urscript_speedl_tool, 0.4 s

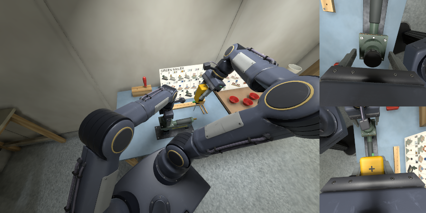R 217 424 402, -40 91 -9, -20 1 98, 42. L 41 580 344, 2 100 0, 19 0 -98, 88. Base. Head -41 53. Camera 1589, 0 80 60, 100 0 0

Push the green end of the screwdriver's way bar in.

speedl(in_tool([0.001, -0.001, 0.000, 0.00, 0.00, 0.00]), a=5) # right
rq_move(181) # right
speedl(in_tool([-0.010, 0.011, -0.124, 0.02, 0.58, 0.00]), a=5) # left
rq_move(52) # left
set_base([0.000, 0.000, 0.000])
set_head([0.00, 0.00])
